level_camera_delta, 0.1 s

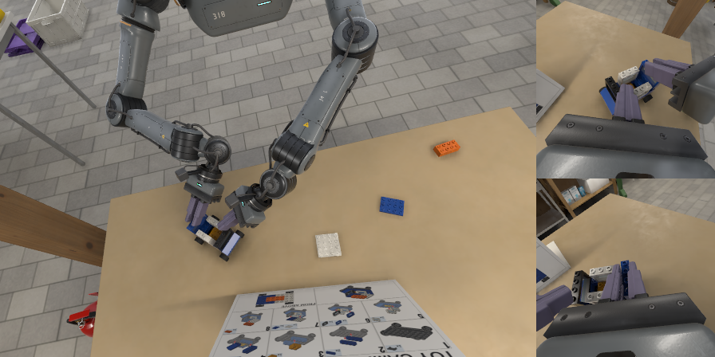R -318 680 257, -44 54 -72, -85 0 53, 14. L -223 668 230, -77 57 -27, -33 0 94, 0. Camera 785, -14 87 47, 99 15 0

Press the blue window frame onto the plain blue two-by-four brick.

R500498500500500500486 L500499500500500500501
